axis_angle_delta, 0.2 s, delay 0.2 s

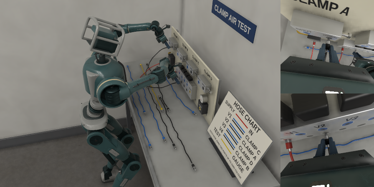R 569 138 85, 50 0 -87, 0 -100 0, 14. L 567 375 265, 50 0 -86, -1 -100 0, 14. Base. Camera -64 -1524 1228, 17 80 -58, 97 -23 -4

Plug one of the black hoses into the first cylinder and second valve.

right position: 1.7 0.0 -0.1; rotation: 0.46 -0.89 0.08 0.2; gripper: 0.0
left position: 1.7 0.0 -0.1; rotation: 0.01 -0.99 0.11 0.3; gripper: 0.0
base: 0.0 0.0 0.0
